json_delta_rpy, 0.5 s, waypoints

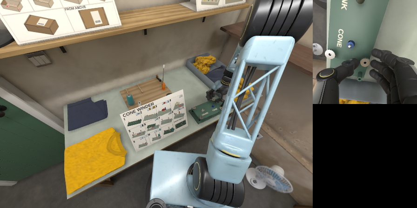R 642 -204 865, 1 1 -100, 75 66 2, 28, tips 0 -27 176, 30 24 178, 0 24 178, -30 24 178. Base. Camera 14 210 1596, 59 5 -81, 9 -100 0

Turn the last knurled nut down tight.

{"arm": {"position": {"x": 1.0, "y": -1.4, "z": -2.4}, "rotation": {"roll": 0.1, "pitch": -0.6, "yaw": 58.1}, "thumb": {"thumb_x": 0.0, "thumb_y": -0.1, "thumb_z": 0.0}, "index": {"index_x": 0.0, "index_y": 0.2, "index_z": 0.2}, "middle": {"middle_x": 0.0, "middle_y": 0.1, "middle_z": -0.1}, "ring": {"ring_x": 0.0, "ring_y": -0.2, "ring_z": 0.0}}, "base": {"forward": -0.1, "left": 0.0, "turn_left": 0.0}}
